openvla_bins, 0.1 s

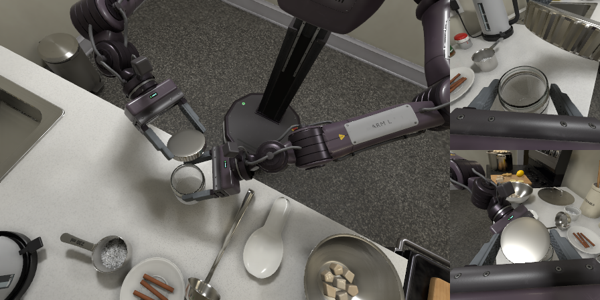R -85 -19 486, 61 77 15, -65 60 -46, 82. L -87 71 558, -92 26 30, -6 -84 54, 85. Camera 652, 7 -38 -92

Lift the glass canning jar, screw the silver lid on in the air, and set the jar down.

128 128 128 128 128 128 167 128 128 128 128 128 128 254
